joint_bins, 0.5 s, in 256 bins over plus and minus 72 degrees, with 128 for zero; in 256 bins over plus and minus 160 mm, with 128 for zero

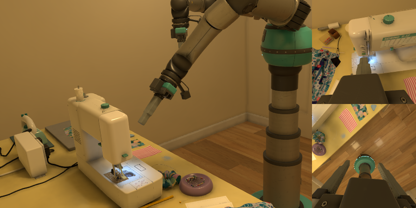R joints 99 11 -90 87 -81 92 -104, 398 49 345, 0 0 -100, 0 -100 0, 80. L joints -60 126 24 103 41 -54 117, 491 431 239, 53 50 -69, 67 -74 -2, 0. Torso joints 319. Camera 242 1353 590, 20 -93 -30, -98 -19 -9

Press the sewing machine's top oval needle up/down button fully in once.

128 128 128 128 128 128 128 255 123 135 125 121 125 130 141 0 128
